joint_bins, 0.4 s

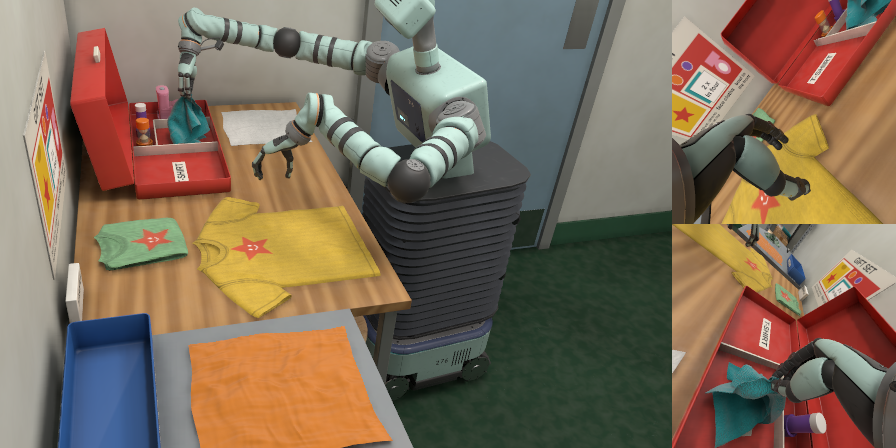R joints 93 62 -48 45 137 -98 -23, 694 -341 927, 0 0 -100, 54 84 0, 0, tips 13 36 103, 18 47 105, 4 45 104. L joints 85 62 -50 115 91 -97 84, 572 131 898, 0 0 -100, -96 26 0, 54, tips 12 -6 104, 18 -73 106, 3 -73 105. Torso joints 120. Base. Camera 985 1469 1671, -34 -77 -55, -93 36 7

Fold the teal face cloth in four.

146 130 127 128 133 111 150 0 128 128 128 128 128 128 128 128 128 127 132 130 127 130 130 123 172 128 128 128 128 128 128 128 128 128 128 128 128 128
